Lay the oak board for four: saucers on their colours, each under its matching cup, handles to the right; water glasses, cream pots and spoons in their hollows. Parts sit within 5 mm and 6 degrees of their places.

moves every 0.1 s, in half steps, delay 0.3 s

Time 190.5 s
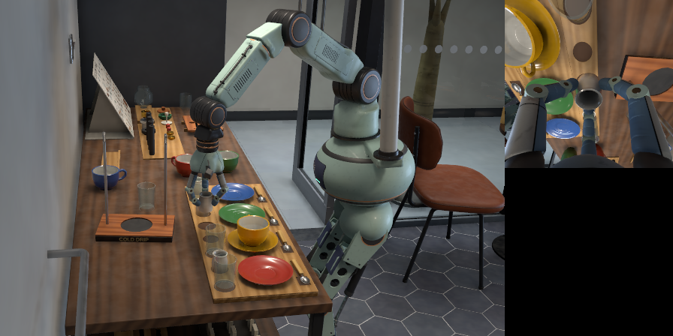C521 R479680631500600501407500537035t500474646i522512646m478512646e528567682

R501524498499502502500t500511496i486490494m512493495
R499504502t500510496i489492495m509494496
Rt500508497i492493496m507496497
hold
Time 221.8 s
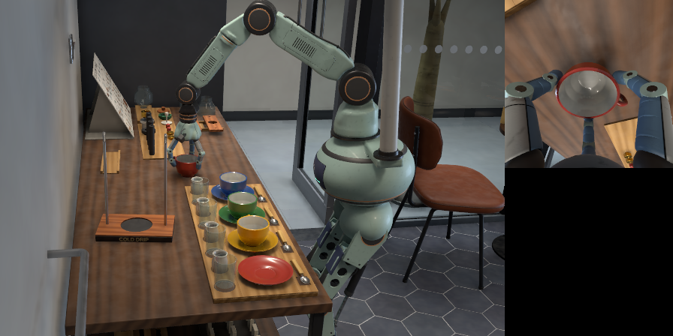C521 R452694748500600500421500561080t500450647i541522646m459522646e509566743

R501442496
R506416484500504500500
R513406469500508500500
R521412450500510500500
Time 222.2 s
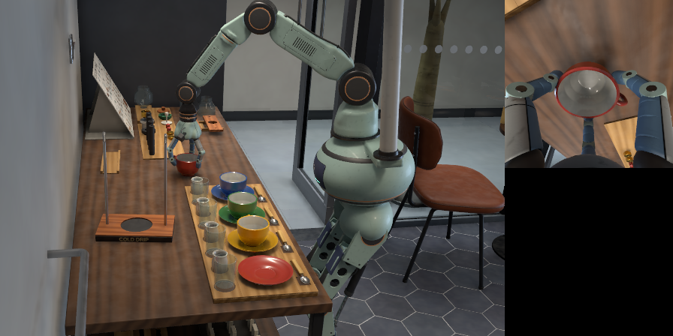C521 R452689748500600500421500561079t500450647i541522646m460522646e511562742

R530428431500512500500
R537452416500514500500
R539470407501514498500
R540486403500514497500
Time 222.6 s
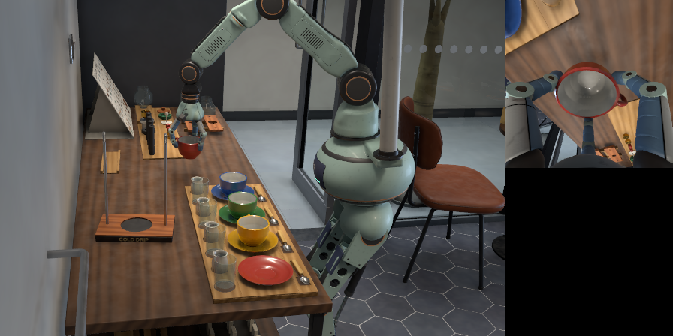C521 R455671740499600500425500566079t500450647i540522646m460522646e521549736

R540496400498514499500
R540500400498514499500
R543500400498514499500
R541500401499514502500
